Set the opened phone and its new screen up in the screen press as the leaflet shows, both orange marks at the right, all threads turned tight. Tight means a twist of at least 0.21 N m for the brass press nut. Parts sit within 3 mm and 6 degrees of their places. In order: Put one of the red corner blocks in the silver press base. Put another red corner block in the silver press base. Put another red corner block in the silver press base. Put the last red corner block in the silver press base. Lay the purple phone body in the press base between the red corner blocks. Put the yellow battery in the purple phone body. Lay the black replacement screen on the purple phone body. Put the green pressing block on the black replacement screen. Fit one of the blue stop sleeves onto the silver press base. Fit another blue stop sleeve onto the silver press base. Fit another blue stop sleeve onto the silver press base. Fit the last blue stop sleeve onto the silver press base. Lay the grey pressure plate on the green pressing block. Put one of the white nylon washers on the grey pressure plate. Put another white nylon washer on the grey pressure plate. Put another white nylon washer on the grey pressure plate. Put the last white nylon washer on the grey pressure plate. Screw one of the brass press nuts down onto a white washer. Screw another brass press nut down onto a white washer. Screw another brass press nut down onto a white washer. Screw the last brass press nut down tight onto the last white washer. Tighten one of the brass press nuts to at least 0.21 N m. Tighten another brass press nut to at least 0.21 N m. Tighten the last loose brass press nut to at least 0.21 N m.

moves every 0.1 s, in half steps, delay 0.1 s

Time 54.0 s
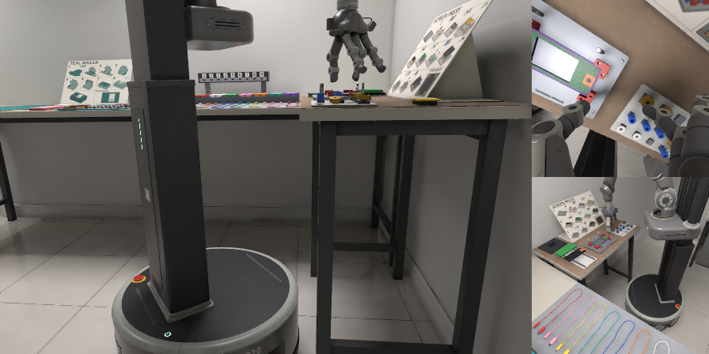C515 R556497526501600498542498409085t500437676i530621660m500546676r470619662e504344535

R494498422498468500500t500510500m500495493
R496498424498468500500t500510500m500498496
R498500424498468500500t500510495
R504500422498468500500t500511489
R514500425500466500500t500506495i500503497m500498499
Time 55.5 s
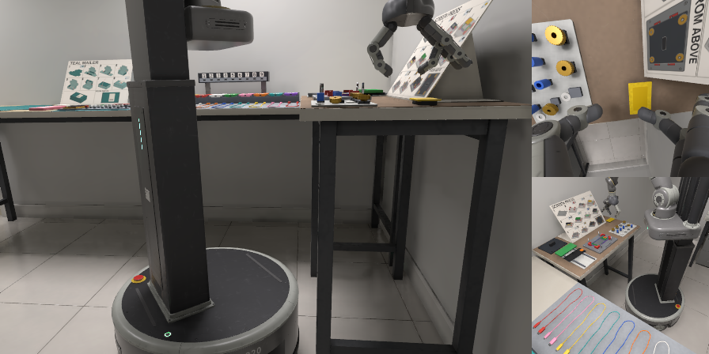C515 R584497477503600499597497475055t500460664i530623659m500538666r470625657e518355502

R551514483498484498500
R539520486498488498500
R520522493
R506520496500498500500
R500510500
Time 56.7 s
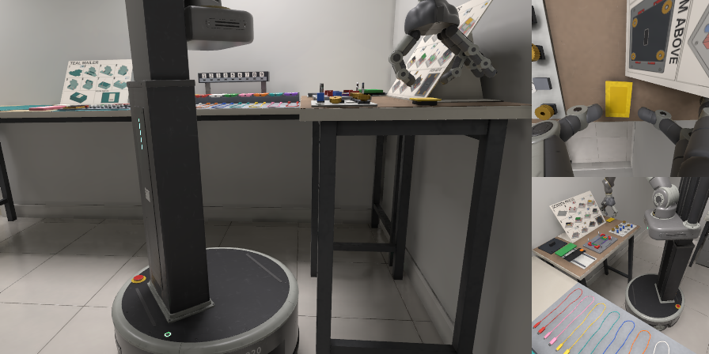C515 R594503473503600499599497486056t500460664i530625657m500538666r470625657e527364498

R500526500
R500532500500500498500
R500532498
R498530500
R500526500
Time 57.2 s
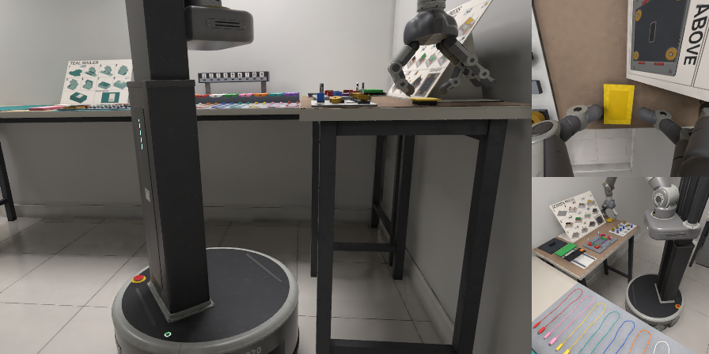C515 R594510473504600499599496486056t500460664i530625657m500538666r470625657e529367497

R500516500
hold
hold
Rt500502497m500496494
Rt500505494m500495495
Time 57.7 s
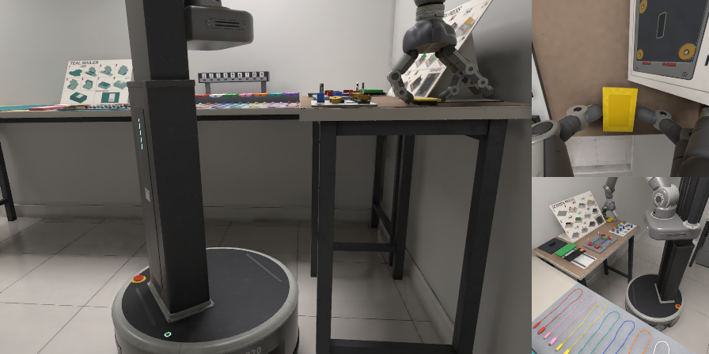C515 R594513473504600499599496486055t500460664i530625657m500538666r470625657e531369496

Rm500495496
Rm500496498
Rm500496499
Rt500501500m500495500
Rt500502500m500501500
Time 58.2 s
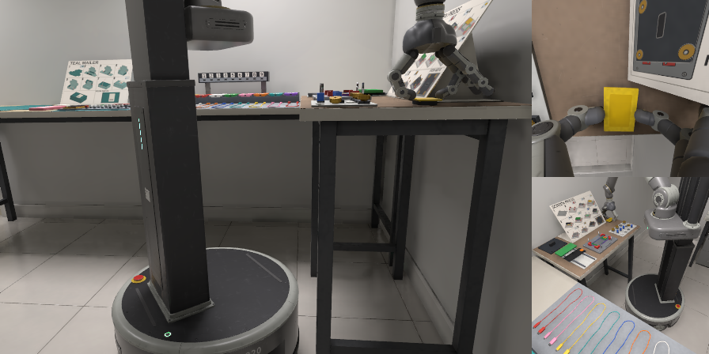C515 R594513473504600499599496486044t500464657i530625657m500531660r470625657e531369496

Rt500499502i500499501m500499499
Rt500501501i500495504m500495498r500496504
Ri500493506r500493506
R500498500t500502500i500492506r500493506
R500482500t500502499i500492506r500492506
R500460500t500503499i500492506r500492506
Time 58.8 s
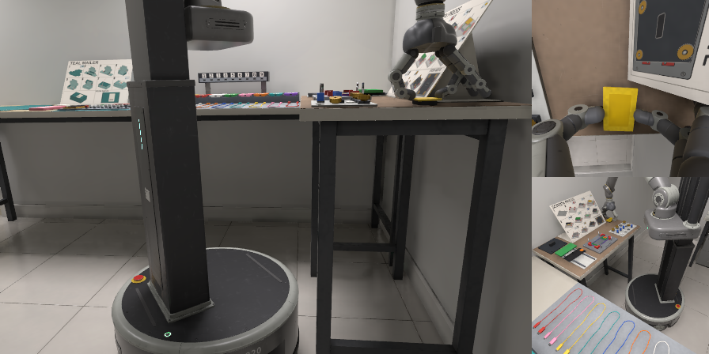C515 R594513473504600499599496486043t500464659i530617663m500530660r470618663e531369496

R498436502t500504498i500492505m500495498r500492506
R494420502i500492505r500492505
R476418505i500492505r500492505e449448509
R455424512i500492505r500494504
R429442516i500492505r500493504
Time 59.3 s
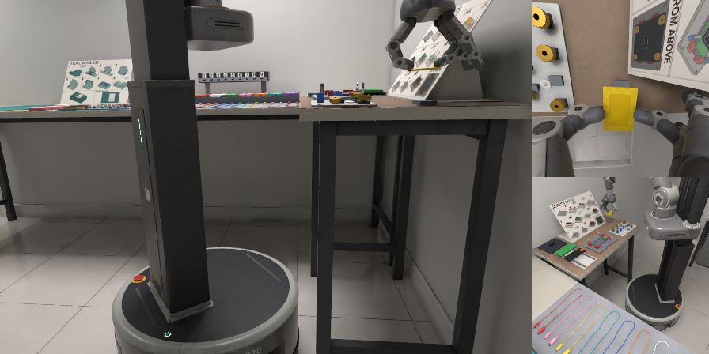C515 R590494474505600499599495487043t500464659i530605671m500530660r470606671e521358499

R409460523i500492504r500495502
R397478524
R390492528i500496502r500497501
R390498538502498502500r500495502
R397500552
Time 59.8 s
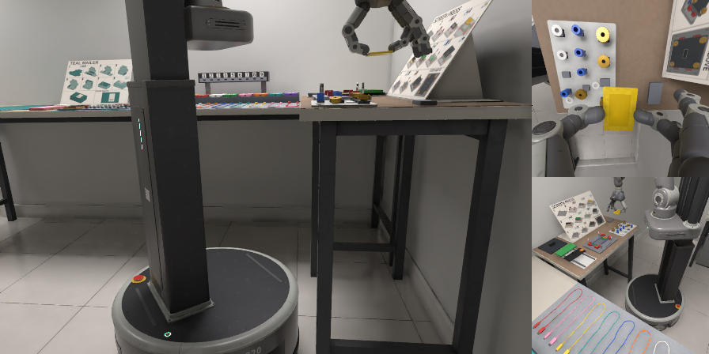C515 R563486481505600499599495487043t500464659i530596676m500530660r470599674e501343505

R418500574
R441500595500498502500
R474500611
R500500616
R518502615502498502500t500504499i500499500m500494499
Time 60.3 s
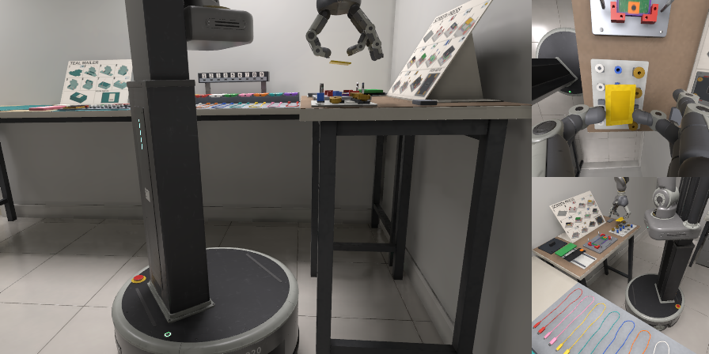C515 R547486505505600499599495488038t500466658i530595676m500527658r470595676e487336515

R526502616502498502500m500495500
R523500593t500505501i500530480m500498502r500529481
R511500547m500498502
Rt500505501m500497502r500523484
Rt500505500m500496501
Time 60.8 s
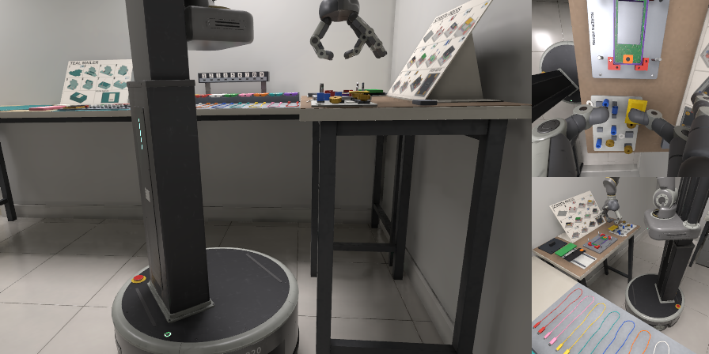C515 R551486527504600499599496489028t500471658i530620660m500522660r470620661e490337523

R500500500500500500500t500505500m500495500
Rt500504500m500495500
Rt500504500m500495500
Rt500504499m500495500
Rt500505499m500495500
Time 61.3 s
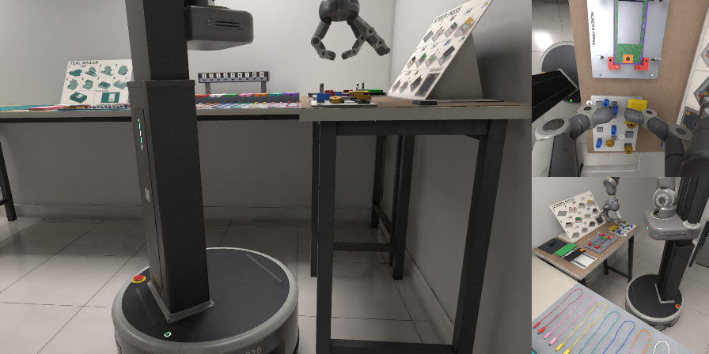C515 R551486527504600499599496489015t500477659i530624657m500515660r470624657e491337523

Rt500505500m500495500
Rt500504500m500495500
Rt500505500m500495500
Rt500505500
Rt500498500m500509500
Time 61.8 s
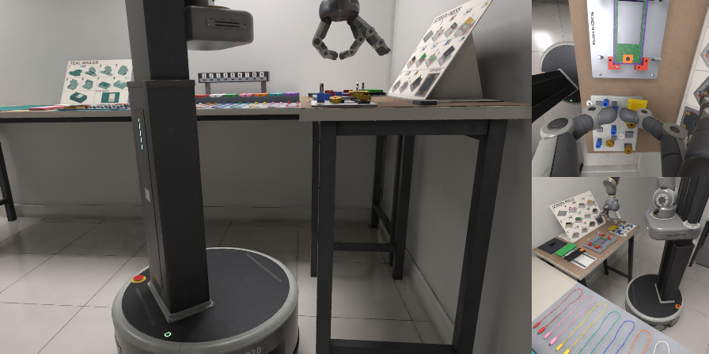C515 R551486527504600499599496489001t500484658i530624657m500508660r470624657e491337523

Rt500488499m500518499
Rt500479500m500525500
Rt500478506m500523506
Rt500484506
hold
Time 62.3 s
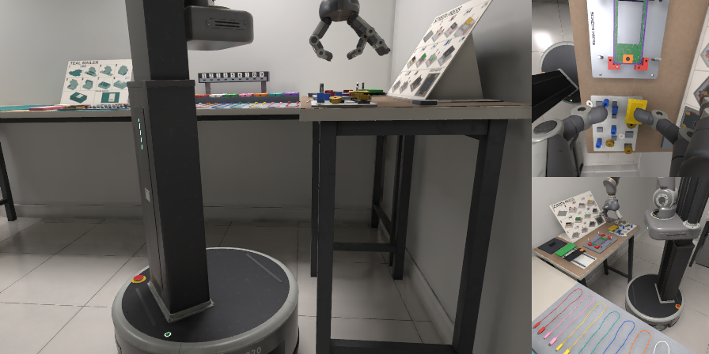C515 R551486527504600499599496489046t500465661i530624657m500534664r470624657e491337523

hold
hold
hold
hold
hold
hold
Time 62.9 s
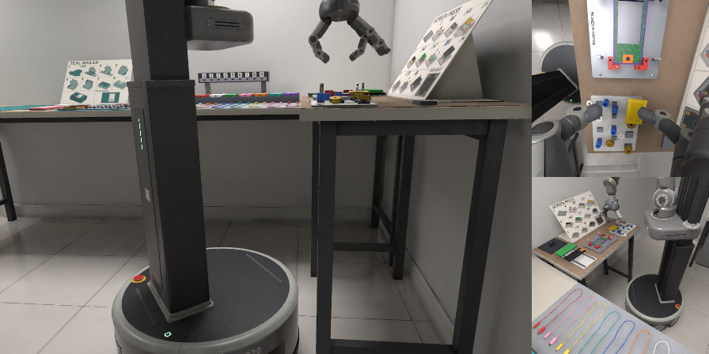C515 R551486527504600499599496489056t500459664i530624657m500538666r470624657e491337523

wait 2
R507506488500502500500
R515514475
R528524455500506500500
R537530440500508500500
R540536436500508500500
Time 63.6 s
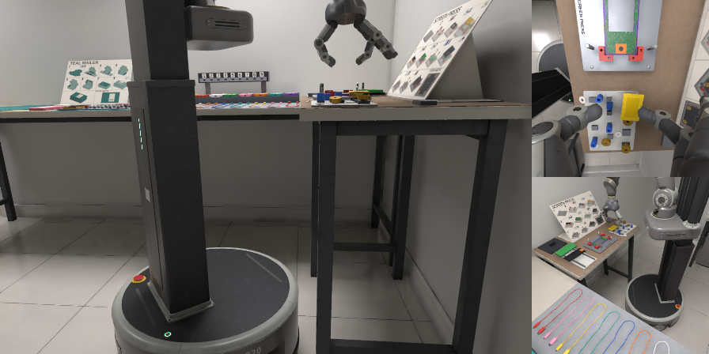C515 R556490520504600499599496486056t500459664i530624657m500538666r470624657e496339521

R535538440500508500500
R524536461
R511528483500502498500
R502516494
hold
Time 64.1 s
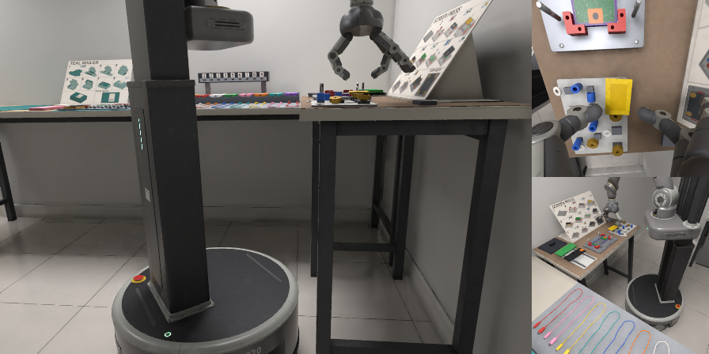C515 R563499509503600499598497481056t500459664i530625657m500538666r470624657e508346515

hold
hold
hold
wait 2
R500512500
R500524502
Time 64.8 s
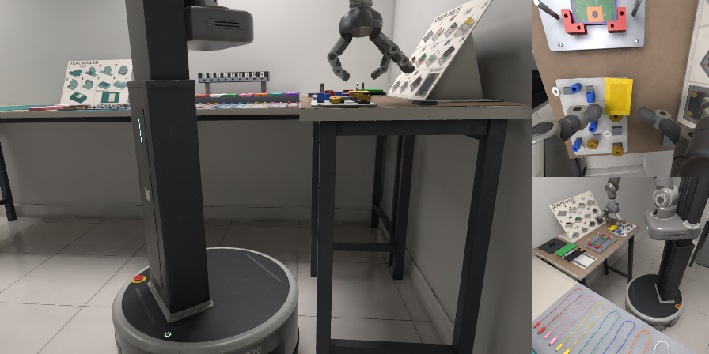C515 R563499509504600499598496481056t500459664i530625657m500538666r470624657e509346515

R500530502
R502532500
R500530500
R500526500500500500500
R498514500
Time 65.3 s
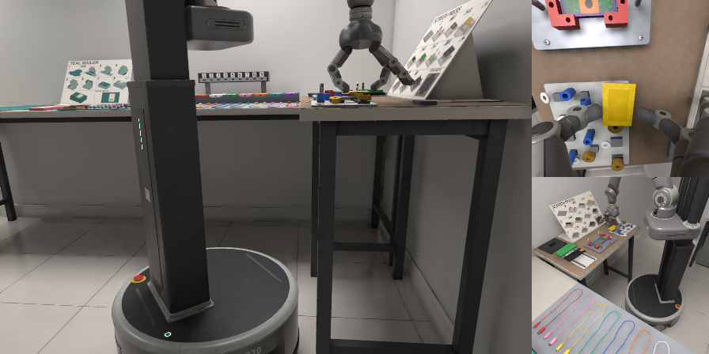C515 R563508509503600499598497481056t500459664i530625657m500538666r470624657e515350514

hold
R498500500
hold
Rt500503497m500496494
Rt500506494
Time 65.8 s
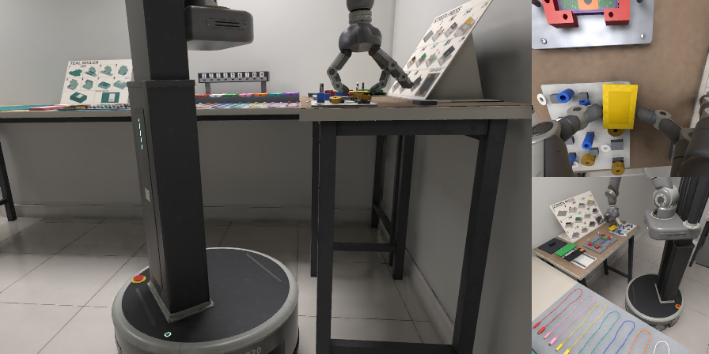C515 R563509509504600499598496481056t500459664i530625657m500538666r470624657e517351514

Rt500505494m500496495
Rm500496499
Rm500495500
Rt500501500m500495500
Rt500502501m500495500
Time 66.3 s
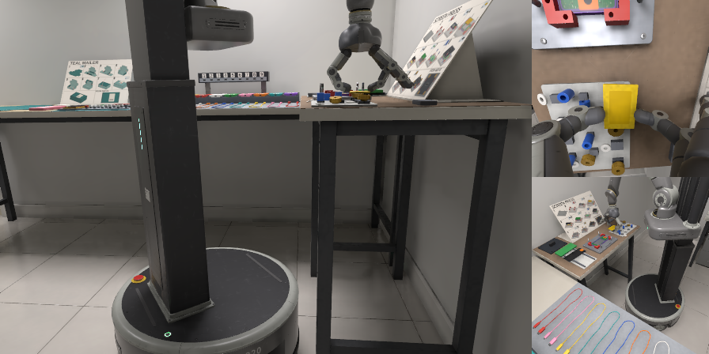C515 R563509509504600499598496481043t500465657i530625657m500531660r470624657e517351514

Rt500499502i500499501m500498499r500499501
Rt500502501i500495504m500495497r500495504
Ri500493506m500494497r500493506
R500498500t500504499i500492506m500494498r500492506
R500484500t500504498i500492506r500492506
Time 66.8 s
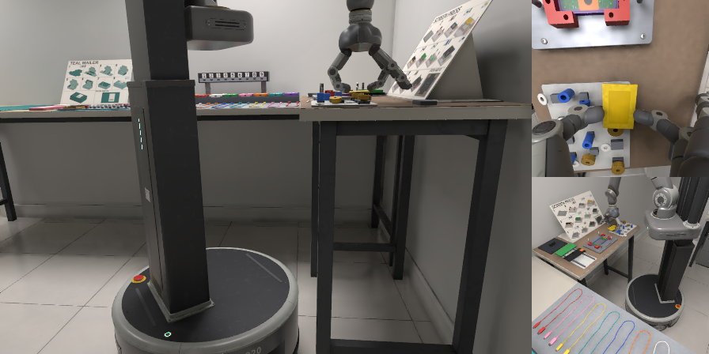C515 R563509509503600499598497481043t500463659i530619661m500530660r470619661e517351514

R500468506i500492506r500492506
R500460536500498500500i500492505r500492505
R498464570500496500500i500492505r500492505
R497478596500494500500i500492505r500492505
R496490608500494500500i500492505r500492505
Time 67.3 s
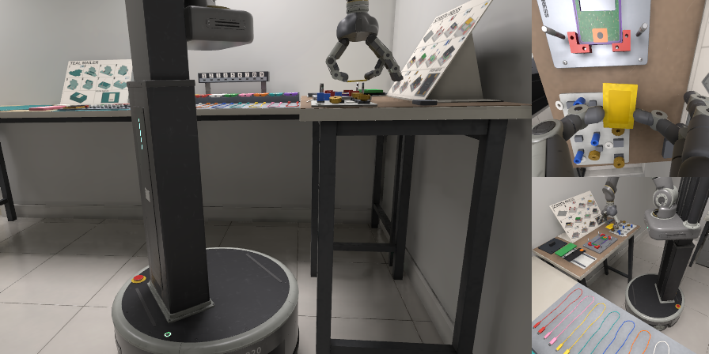C515 R562501520504600499598496483043t500464659i530607669m500530660r470607669e510347519

R496498612500494502500i500492504r500492504
R496500612500494502500i500491504r500492504
R496502612500494500500
R496504608502494498500
R495516594502496500500
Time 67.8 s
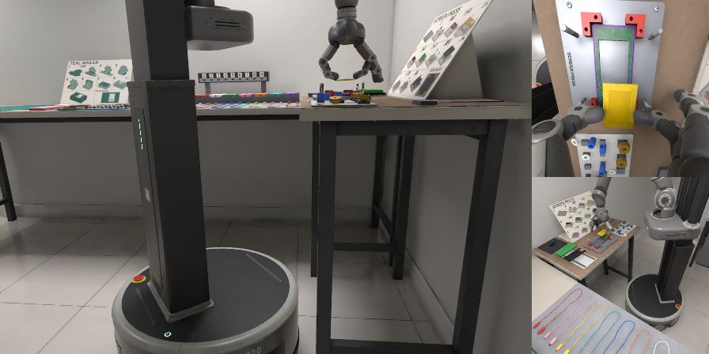C515 R561500551503600499599497489043t500464659i530596675m500530660r470596675e509347535

R496528574500496500500
R498538542
R501536514
R500522498
hold
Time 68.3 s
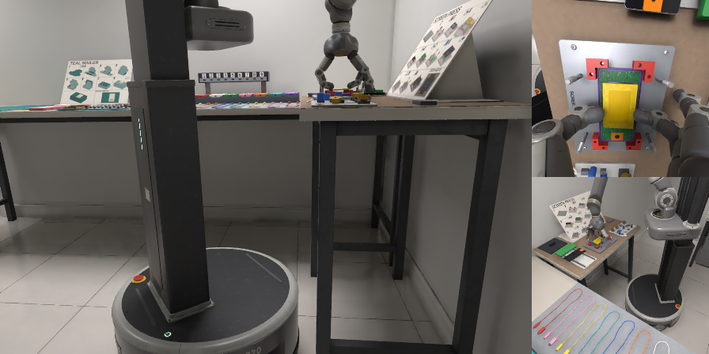C515 R560509564503600499600497491043t500464659i530595676m500530660r470596676e514352547

R498500500502500500500
Ri500499501m500495499r500499501
hold
hold
hold
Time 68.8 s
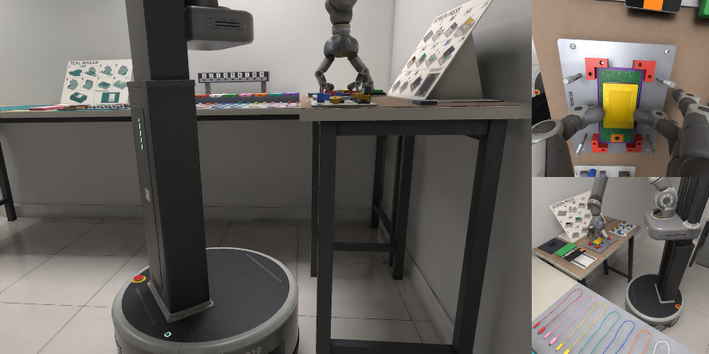C515 R560509564503600500600497491043t500464658i530595676m500530661r470595676e515353546

hold
R502500498500500502500
R500500498500500504500
R500502500500500506500
R502504500
R500506500
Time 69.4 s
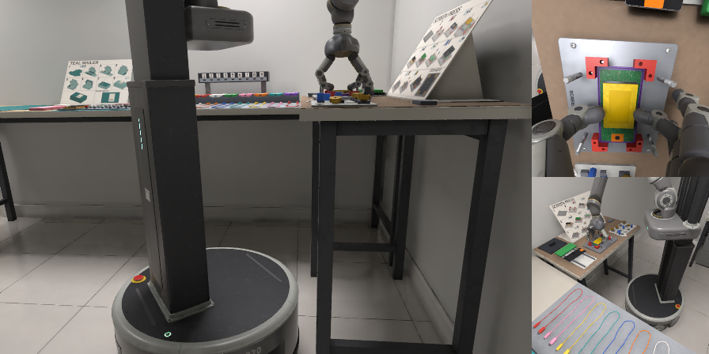C515 R560509564501600499600499491043t500464658i530594676m500530661r470595677e516354545

R498506500
R498506500
R500506500
hold
hold
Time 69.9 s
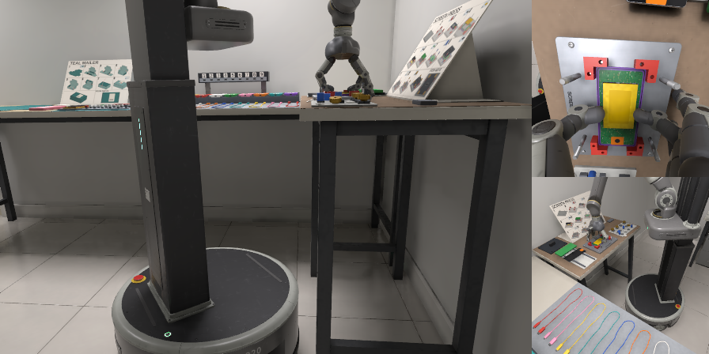C515 R560511564500600499600500491043t500464658i530594676m500530661r470595677e517355546

Rt500503498m500496499
R500498500t500501500m500499500
R500494500t500499501m500501500
R500494500t500498504m500502500
R500494504t500499502i500504498m500504499r500504498
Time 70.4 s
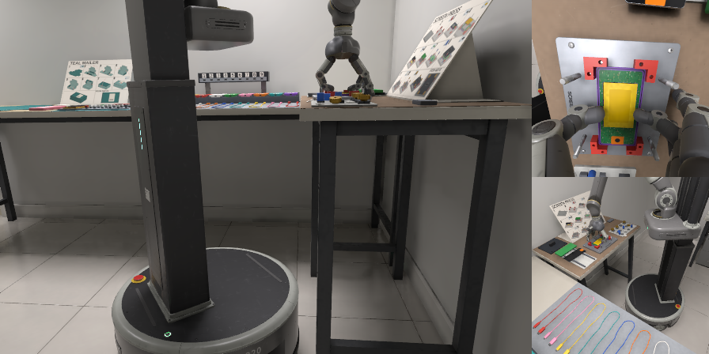C515 R560510564500600499600500491044t500464659i530594676m500530661r470595677e517354545

R500494508t500499500i500516492m500505501r500516491
R500496508t500500498i500520489r500517490
Ri500519488m500502501r500516490
Ri500514490r500515489
Ri500510492r500512491
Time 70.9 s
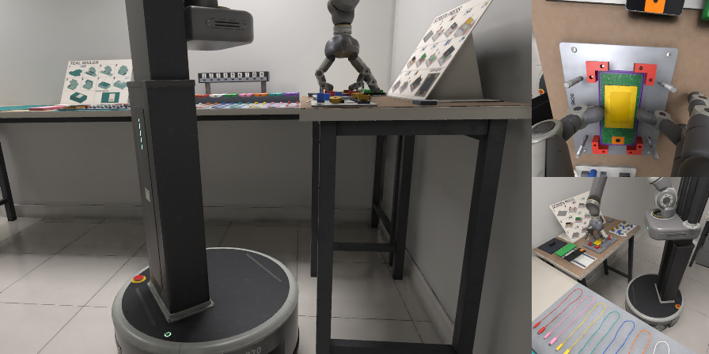C515 R560509565500600499600500491049t500463659i530615665m500535662r470613666e516354546

Rt500504499i500507494m500496499r500509493
Rt500505499m500495498
hold
Rm500495499
Rt500505500m500495500
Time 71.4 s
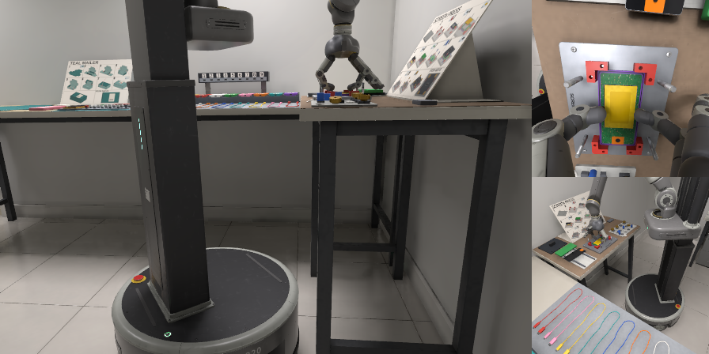C515 R560509565500600499600500491041t500467658i530622659m500531660r470624658e516354546

Rt500503499i500502498m500499499
Rt500505499i500499501m500497499r500497502
Rt500499500i500502498m500499500r500501499
Rt500501499i500501499m500496499r500500499
Rt500501500i500503497m500499501r500505496
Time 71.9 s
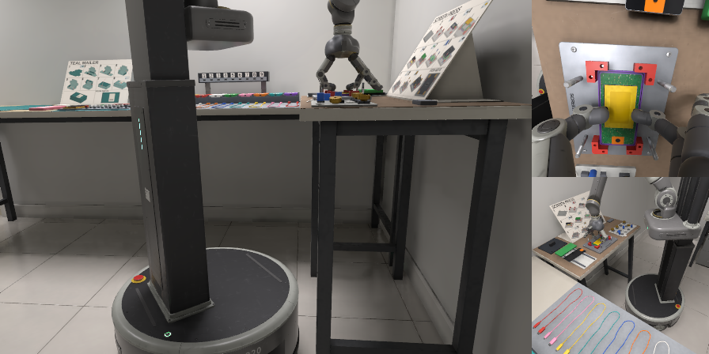C515 R560509565500600499600500491033t500470658i530622660m500527659r470620661e516354546

Ri500503498m500498500r500503497
R500502500i500504496m500501501r500505496
Ri500503497r500505496
Rr500504496
R500502500r500501499
R500506500r500502498
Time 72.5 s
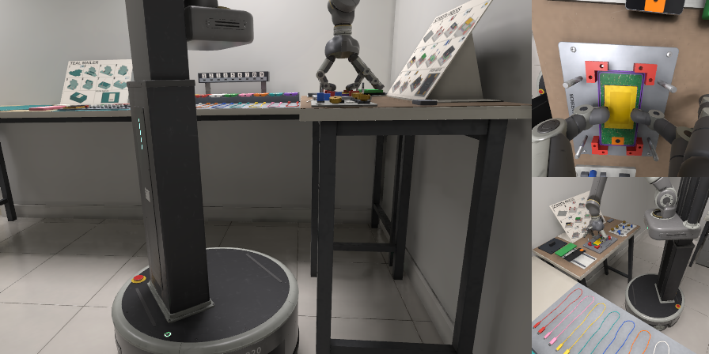C515 R560510565500600499600500491031t500471658i530624657m500526660r470624658e516354546

R500508500
R500508500
R500508500
R500510500
R500512498t500500501
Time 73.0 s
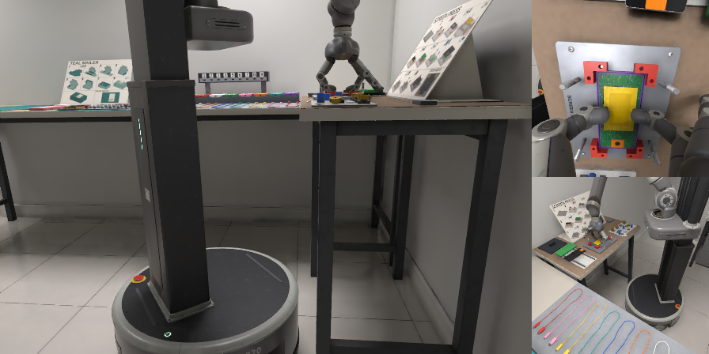C515 R560511565500600499600500491031t500472657i530624657m500526659r470623659e517355547

R500514498
R500516500m500501502
Rr500502498
Rt500501500i500498502m500498500r500500499
Rt500503500i500493506m500495499r500496504
Rr500493506
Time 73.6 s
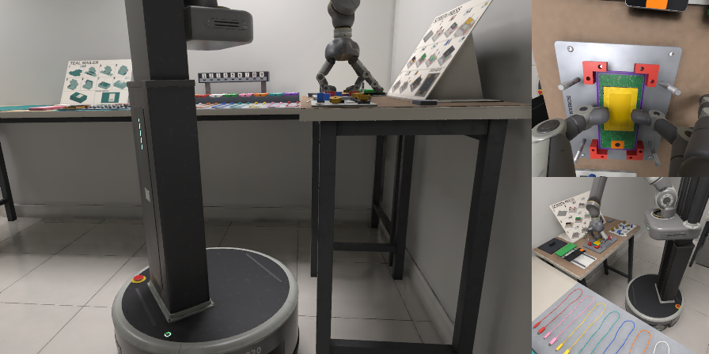C515 R560512565500600500600500491031t500472656i530624657m500526658r470622660e518356547

Rt500502502i500494505m500497501r500494505
R502504498t500489514i500499501m500512513r500498502
R502496498t500461524i500504497m500543523r500505496
R500494498t500436519i500507494m500560520r500509492
R494502500t500434511m500567511
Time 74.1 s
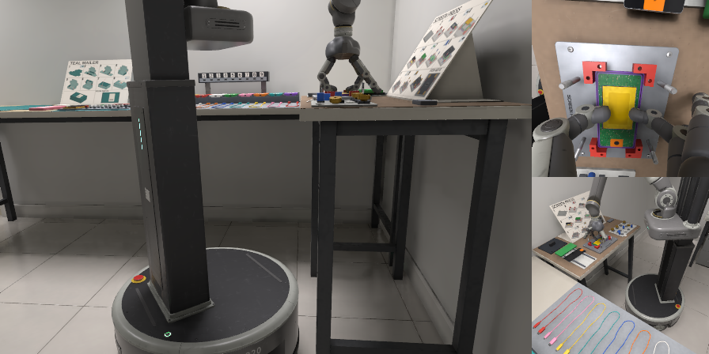C515 R561510565500600500600500491032t500471664i530619662m500526666r470616665e517354546

R488506499t500436498m500547498r500505496
R474494503t500434487i500503497m500516496r500505496e486490491
R467466516498490500500t500433480m500502499r500505496e470478490
R496432536500472496500t500469487e458468492
R520440565500444498500t500501500i500504496
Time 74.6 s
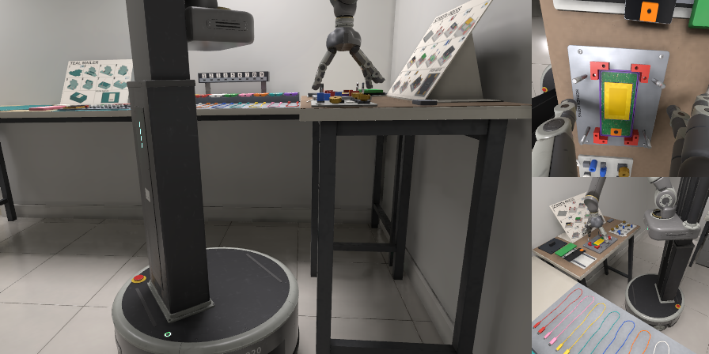C515 R561502567500600499600500494152t500403674i530622659m500591678r470623658e512350543

R531468596500418500500t500511506
R532488616500404500500t500511505m500499500
R531496622500398498500t500506503
R531500620502398498500
R532504618502402500500
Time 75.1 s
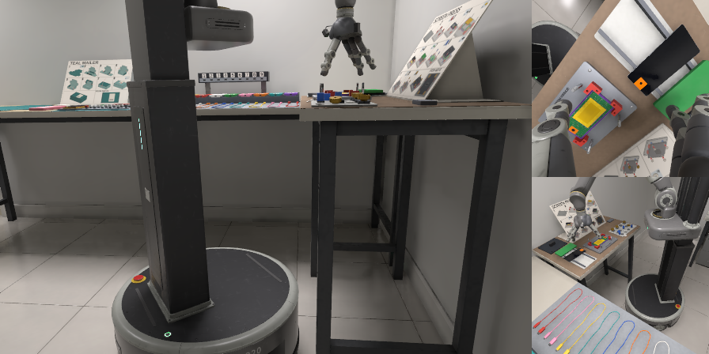C515 R568493593501600500575500566152t500406675i530622659m500590678r470625657e515353547

R528518604502414500500
R523532583502430498500
R513542547502460498500
R505544516
R500528500502498498500
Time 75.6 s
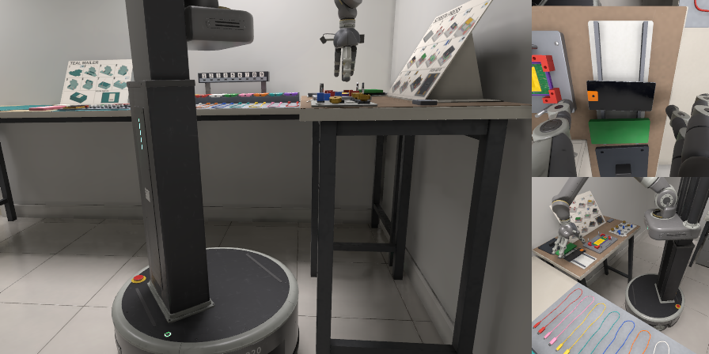C515 R575499618500600501513499599152t500407676i530622659m500590678r470625657e527368556

hold
hold
hold
hold
hold
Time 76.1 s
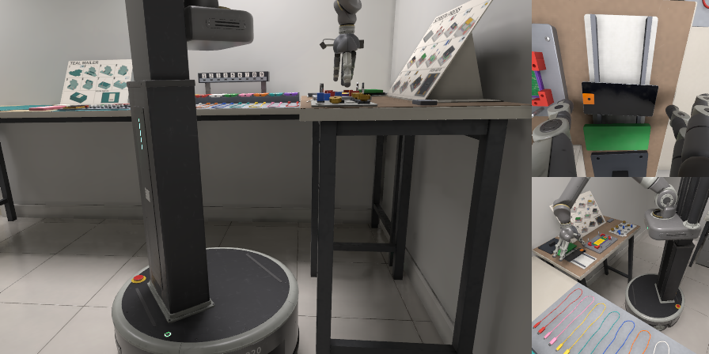C515 R575502618501600502512498599152t500407676i530622659m500590678r470625657e528370557

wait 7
R500516502
R500532502498502502500
R500538500
R502534500500500500500
R500520500
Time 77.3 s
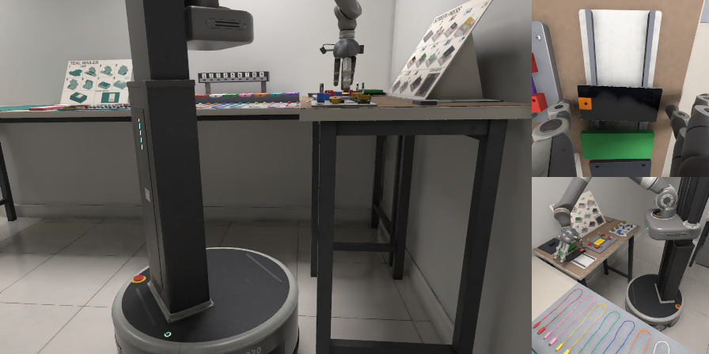C515 R575508618500600500513500599152t500407676i530622659m500590678r470625657e530373559

hold
hold
hold
Rt500505500i500503498m500495500
Rm500494500
Rt500505500m500495500
